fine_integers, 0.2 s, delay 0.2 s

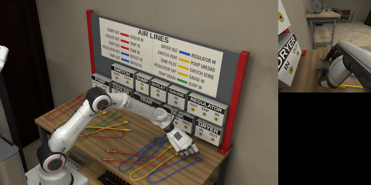R 718 -413 42, 51 -22 -84, -39 -92 0, 23, tips 23 35 155, 24 97 156, 8 62 105, -14 57 94, -30 56 84. Base. Camera -509 -989 1251, 66 53 -53, 62 -78 0
71779,-41337,4214,28450,-5774,8524,2276,2338,3534,15461,2375,9714,15619,841,6166,10507,-1419,5709,9416,-3033,5587,8433,0,0,0

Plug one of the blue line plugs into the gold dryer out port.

71641,-41304,3904,28574,-5544,8523,1962,2388,3884,15461,2425,9414,15619,838,6179,10512,-1425,5722,9386,-2980,5567,8509,5,-19,-3
